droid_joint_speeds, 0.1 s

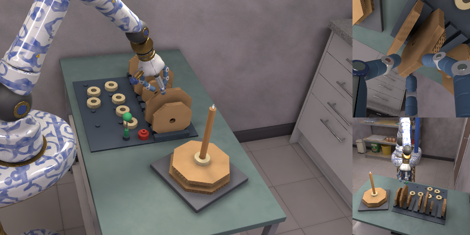R joints -27 28 -6 109 -17 23 -53, 564 162 219, 39 -1 -92, 0 100 -1, 34, tips 0 -25 146, 22 13 146, -21 12 146. Torso joints 579. Base. Camera 43 -947 1091, 37 68 -63, 91 -39 11

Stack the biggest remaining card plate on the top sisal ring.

[-0.20, 0.08, -0.06, -0.18, 0.02, 0.18, 0.31, 0.73, 0.000, 0.000, 0.000, 0.000, 0.000, 0.000, 0.000, 0.000, 0.000, 0.000, 0.000, 0.000, 0.00]
